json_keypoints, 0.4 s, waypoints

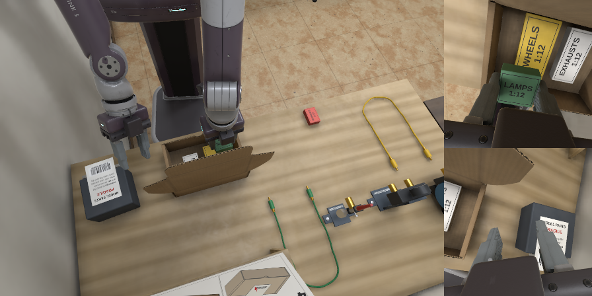R 529 -47 160, 58 0 -81, 56 -73 40, 48. L 477 168 110, 1 1 -100, 25 -97 -1, 46. Base. Camera 741 140 729, -37 4 -93, 7 100 2
{"right": {"points": [458.7, -46.3, 257.5, 510.0, -22.1, 146.4, 547.8, -71.5, 173.9]}, "left": {"points": [476.0, 166.3, 230.1, 484.8, 135.8, 109.8, 468.4, 199.8, 110.5]}, "base": [0.0, 0.0, 0.000]}

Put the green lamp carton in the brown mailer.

{"right": {"points": [501.0, -88.9, 276.3, 529.5, -46.2, 162.7, 582.3, -84.5, 181.8]}, "left": {"points": [479.7, 150.8, 228.8, 486.3, 122.4, 108.8, 473.3, 179.5, 108.8]}}
